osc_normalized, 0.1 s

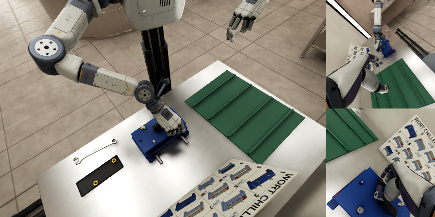R 554 -90 86, 0 0 -100, 82 58 0, 13, tips 17 27 106, 17 66 108, 6 44 74, -9 40 65, -21 39 59. L 388 243 347, 0 0 -100, -37 93 0, 70, tips 15 -5 125, 24 -89 125, 6 -89 125, -10 -40 66, -22 -40 59. Base. Camera 898 -171 745, -57 9 -82, 29 95 -10

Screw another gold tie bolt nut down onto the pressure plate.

[0.000, 0.000, 0.000, -0.001, 0.000, -0.006, 0.88, 0.000, 0.000, 0.000, 0.000, 0.000, 0.000, 0.000, 0.000, 0.000, 0.000, 0.006, 0.007, 0.000, 0.000, 0.000, 0.000, 0.000, 0.000, 0.000, 0.000, 0.000, -0.46, 0.000, 0.000, 0.000, 0.000, 0.000, 0.000, 0.000, 0.000, 0.000, 0.000, 0.000, 0.000, 0.000, 0.000, 0.000, 0.000, 0.000, 0.000]
